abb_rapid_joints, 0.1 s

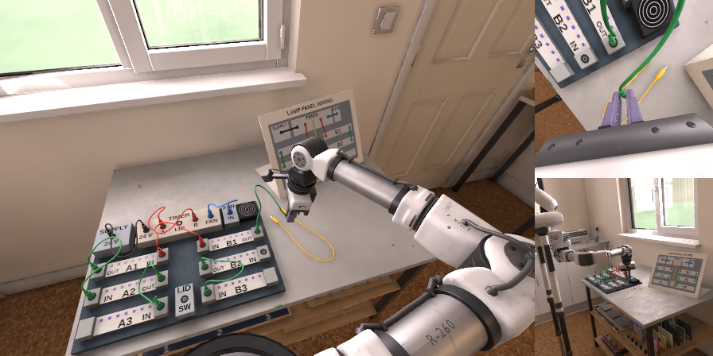R joints 87 92 -93 114 96 -81 -51, 637 -204 106, 3 12 -99, 97 -24 0, 11. Torso joints 592. Base. Camera 249 -23 658, 70 -20 -69, -28 -96 0
MoveAbsJ [87.5,92.0,-93.5,113.6,96.1,-81.2,-50.9], vmax, fine, tool0;
g_MoveTo 10.6;
Set_torso [591.7];
Set_base [0.0,0.0,0.0];

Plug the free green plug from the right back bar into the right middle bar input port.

MoveAbsJ [94.0,85.3,-91.3,117.4,102.6,-77.7,-54.0], vmax, fine, tool0;
g_MoveTo 0.2;
Set_torso [589.3];
